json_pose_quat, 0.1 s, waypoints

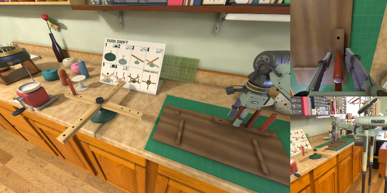R 709 -191 62, 0 0 -100, 100 1 0, 40. Base. Camera 236 33 446, 74 30 -61, 38 -93 0
{"arm": {"position": [0.709, -0.191, 0.062], "rotation": [0.001, 0.705, 0.710, 0.000], "gripper": 0.040}, "base": [0.000, 0.000, 0.000]}

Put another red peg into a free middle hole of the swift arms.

{"arm": {"rotation": [0.001, 0.707, 0.707, -0.002], "gripper": 0.009}}
